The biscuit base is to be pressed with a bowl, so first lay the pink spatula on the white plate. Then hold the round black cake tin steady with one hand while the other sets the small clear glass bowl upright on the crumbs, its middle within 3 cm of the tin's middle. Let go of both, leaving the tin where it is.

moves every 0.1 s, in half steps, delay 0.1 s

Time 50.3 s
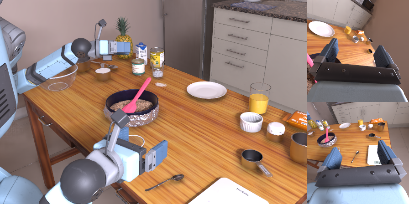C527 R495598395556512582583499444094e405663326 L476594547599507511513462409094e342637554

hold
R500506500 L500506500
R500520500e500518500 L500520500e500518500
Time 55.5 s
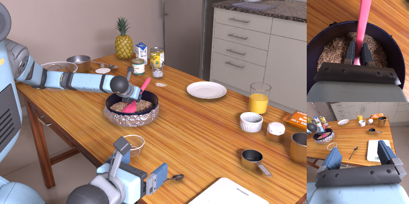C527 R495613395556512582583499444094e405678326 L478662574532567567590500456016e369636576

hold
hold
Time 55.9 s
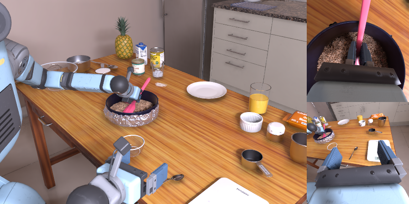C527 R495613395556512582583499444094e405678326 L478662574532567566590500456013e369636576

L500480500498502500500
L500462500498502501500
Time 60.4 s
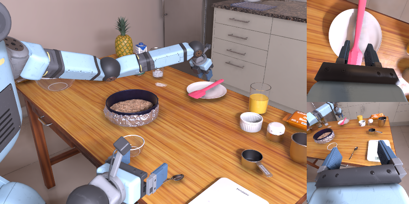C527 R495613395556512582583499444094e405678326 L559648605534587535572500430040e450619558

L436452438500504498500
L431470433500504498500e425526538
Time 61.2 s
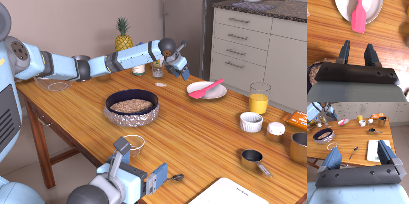C527 R495613395556512582583499444094e405678326 L528636575539585535568499426040e418627575

L425496425
L427496427500504500500e454500512
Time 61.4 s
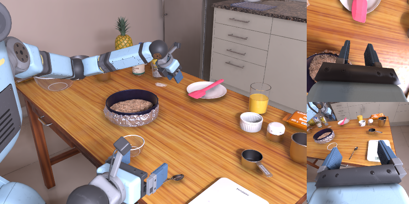C527 R495613395556512582583499444094e405678326 L520636567541584536566500425040e411627578

L427496427500504500500e459504509
L427496427500502498500e461502507
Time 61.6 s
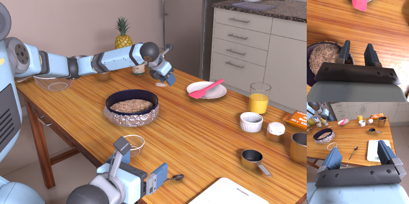C527 R495613395556511582583499444094e405678326 L512635559542584536565500424040e406626580

L427498426500502498500e466504506
L427504427502504499500e471506501
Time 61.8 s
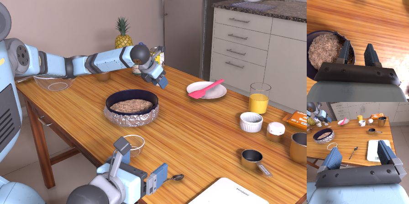C527 R495612395556512582583499444094e405678326 L504634551543583536565499424040e402627581

L433520433e472514498
L447534445500502500500e475518494
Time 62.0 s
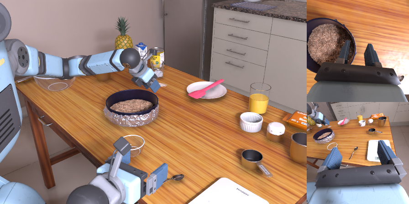C527 R495613395556512582583499444094e405678326 L496635543544582536563500423040e398627581

L474544471500502500500e479518493
L497544495500502500500
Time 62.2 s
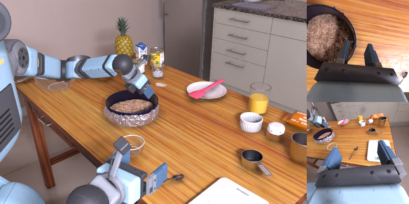C527 R495613395556511582583499444094e405678326 L491639537545582536563500422040e395629580

L505528503
hold
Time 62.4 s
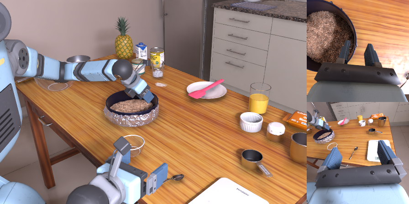C527 R495613395556512582583499444094e405678326 L491644537545582536562500422040e393631580

hold
hold
L502516500
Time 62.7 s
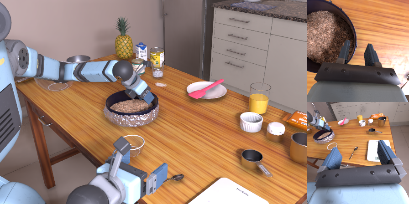C527 R495613395556512582583499444094e405678326 L491644538545582536562500422040e393631580

L505532503
L507544506
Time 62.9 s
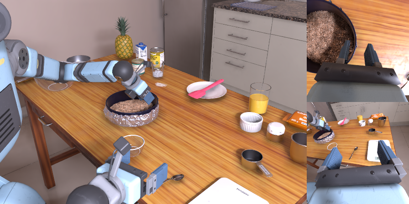C527 R495613395556512582583499444094e405678326 L491646538545582536562500422040e393631580

L508550508e488518491
L506548508
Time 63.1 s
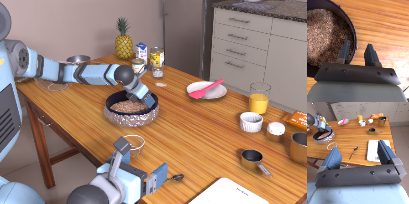C527 R495613395556512582583499444094e405678326 L492650538545582536562500422040e392632579

L505538505
L503526503
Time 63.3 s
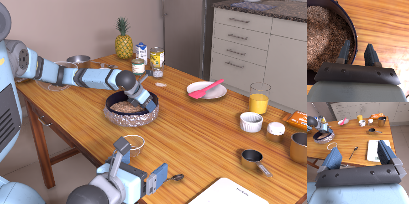C527 R495613395556512582583499444094e405678326 L493656539545582536562500422040e391634578

L504516501
L502508500
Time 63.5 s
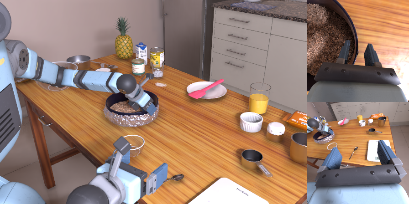C527 R495613395556512582583499444094e405678326 L494659540545582536562500422040e390635578

hold
hold
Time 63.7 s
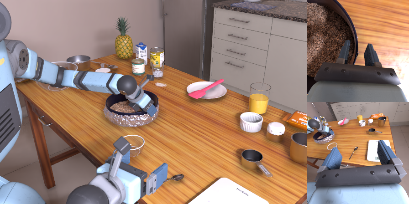C527 R495613395556512582583499444094e405678326 L494660540545582536562500422040e390635578

hold
L500504502500500500460
L500508502
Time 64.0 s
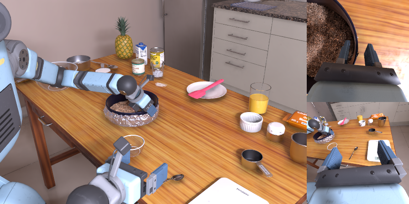C527 R495613395556512582583499444094e405678326 L494660540545582536562500422040e390635578

L500508502
hold
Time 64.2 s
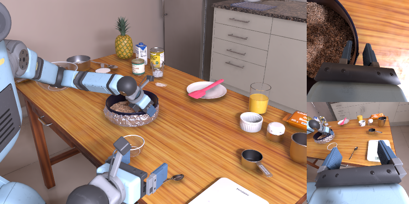C527 R495613395556512582583499444094e405678326 L494661540545582536562500422020e390635578

L500502500
L500502500
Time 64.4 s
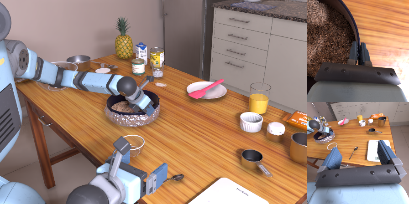C527 R495613395556512582583499444094e405678326 L494661540545582535562499422007e389636577

L494502492
L485502486
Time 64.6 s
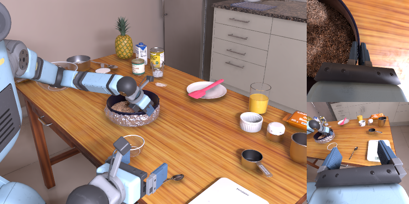C527 R495613395556512582583499444094e405678326 L494661540545582535562499422007e389635577

L476502478
L471502473e491510494
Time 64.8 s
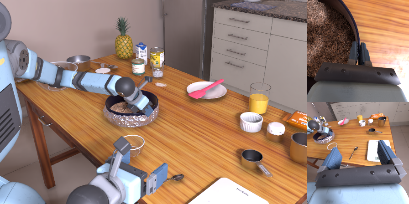C527 R495613395556512582583499444094e405678326 L492661538546582535562499422007e389635578

L466502468e490514491
L462502462
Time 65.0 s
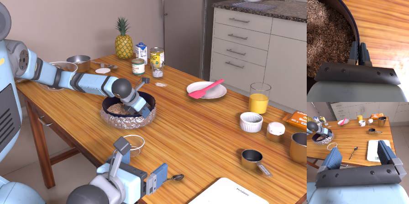C527 R495613395556512582583499444094e405678326 L489661535546582535562499422007e387636577

L463502465
L468500470
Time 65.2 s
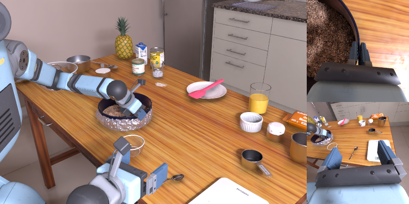C527 R495613395556512582583499444094e405678326 L484661531546582535562499422007e386638576

L477500476
L483500484
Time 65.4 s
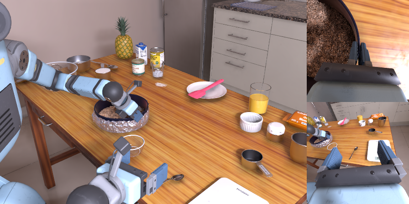C527 R495613395556512582583499444094e405678326 L481661527545582535562499422007e385638576

L490500491
hold
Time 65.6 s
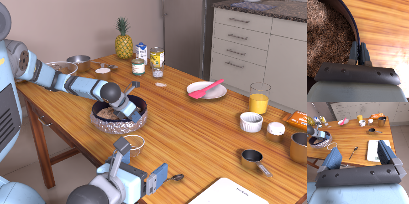C527 R495613395556512582583499444094e405678326 L480661526545582535562499422007e385639576

hold
hold
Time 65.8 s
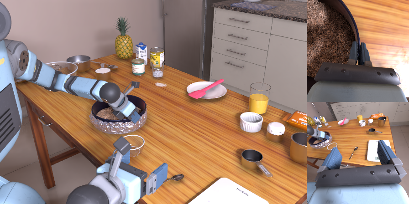C527 R495613395556512582583499444094e405678326 L480661526546582535562499422007e385639576

hold
L500500500502500500533
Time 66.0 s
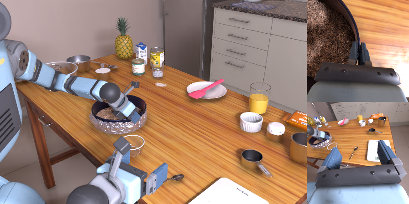C527 R495613395556512582583499444094e405678326 L479661526546582535562499422007e385639576

hold
hold
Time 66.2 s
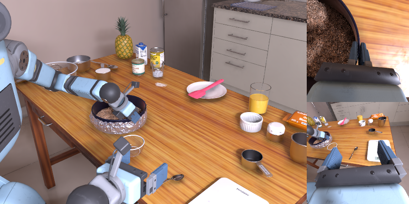C527 R495613395556512582583499444094e405678326 L479661526546582535562499421018e385639576

hold
hold
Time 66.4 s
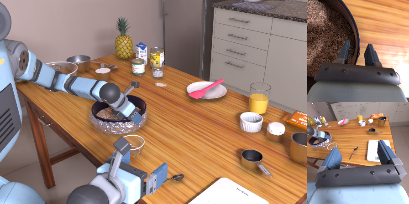C527 R495613395556512582583499444094e405678326 L479661526545582535562499422040e385639576

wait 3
L500498500
L498488500
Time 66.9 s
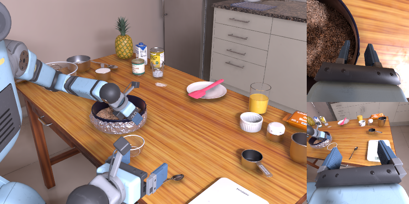C527 R495613395556512582583499444094e405678326 L479661526545582536562500422040e385639576

L495472497
L492454492500502500500e512494503
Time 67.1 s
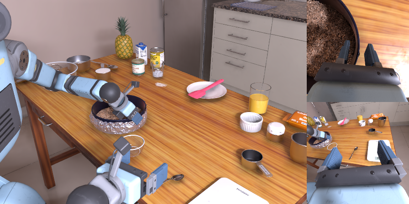C527 R495613395556512582583499444094e405678326 L479660526545582536562500422040e385638576

L493444486498508500500e513490507
L494448480494520499500e505478513
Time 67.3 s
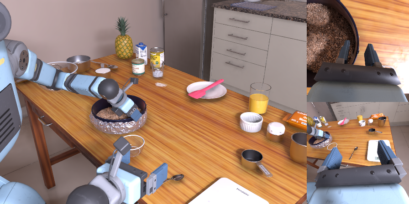C527 R495613395556512582583499444094e405678326 L478655525546582535561500421040e386637576

L496458472492530498500e496474516
L496470464492534498500e495480511
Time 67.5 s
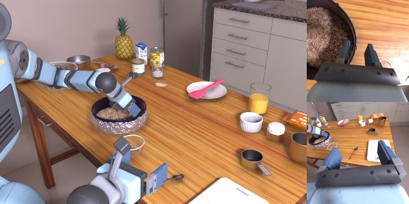C527 R495613395556512582583499444094e405678326 L478649523548582530556498417040e387635578

L498482456490534498500
L501494453490532498500
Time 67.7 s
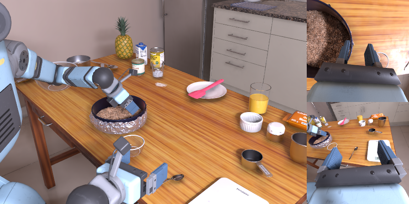C527 R495612395556511582583498444094e405678326 L477646519552583521544495411040e387633579

L501504453490532500500
L501510453490534498500
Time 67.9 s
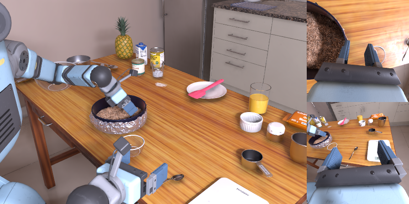C527 R495613395556512582583499444094e405678326 L477645513555583511533491406040e387632580

L503514453492534498500e497506497
L502518455492532498500
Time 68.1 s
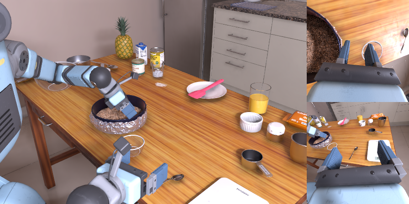C527 R495613395556512582583499444094e405678326 L477646508556583501520488403040e386632580

L503518462492528498500
L500514471492522498500
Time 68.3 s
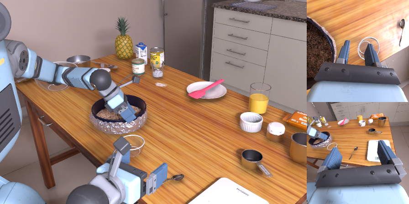C527 R495613395556512582583499444094e405678326 L478648503556582492508485401040e386633579

L500508482494514499500
L500504492498506500500
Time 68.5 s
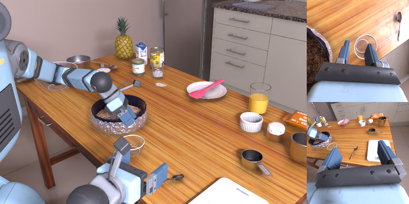C527 R495613395556512582583499444094e405678326 L478649500556582485499482402040e386633579

L500500498
hold
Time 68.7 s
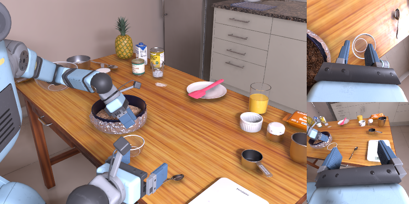C527 R495613395556512582583499444094e405678326 L478650499556581482496481402040e386633579

hold
L502516499
L505536497e493520488
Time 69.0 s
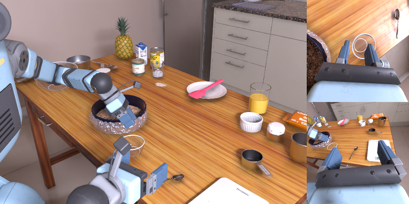C527 R495613395556512582583499444094e405678326 L478650499556581483496481402040e386632579

L509550496e490528483
L511556496e490528483
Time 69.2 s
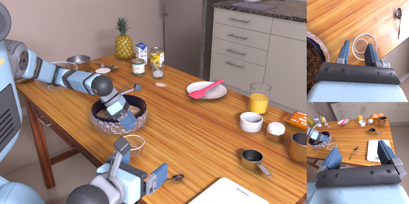C527 R495613395556512582583499444094e405678326 L478654498555581483496482402040e386635578

L509552498e491524486
L507542497e493520486
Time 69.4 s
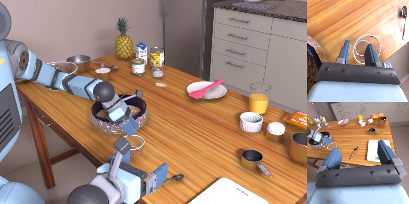C527 R495613395556512582583499444094e405678326 L480660498556581483497481402040e385638576

L505530497e494514490
L502520499e497508493
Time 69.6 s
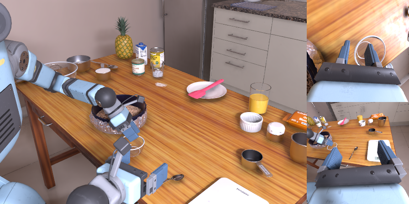C527 R495613395556512582583499444094e405678326 L481665498555581483496481402040e384640575

L500510500e499504498
Le500502498
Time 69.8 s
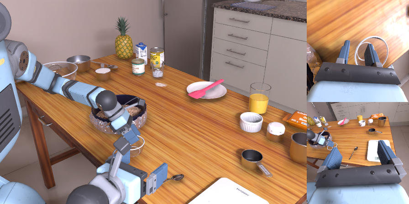C527 R495613395556512582583499444094e405678326 L481667497556581483496481402040e383641574

hold
hold
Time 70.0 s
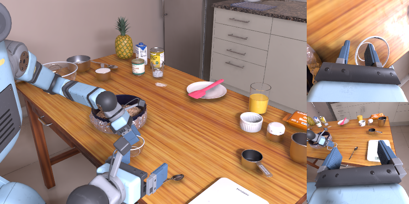C527 R495613395556512582583499444094e405678326 L481667497556581483497481402040e383641574

L500500500500500500460
hold
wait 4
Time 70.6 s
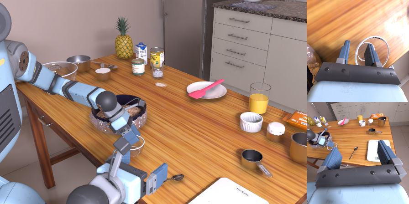C527 R495613395556512582583499444094e405678326 L481667497556581483497481402040e383641574

hold
hold
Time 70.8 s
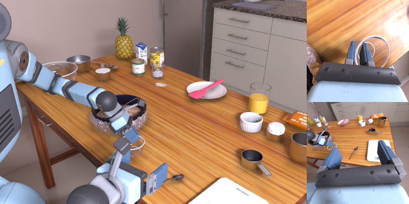C527 R495613395556512582583499444094e405678326 L481667497556581483497481402011e383641574

hold
hold
R494504519497496495469 L500494500
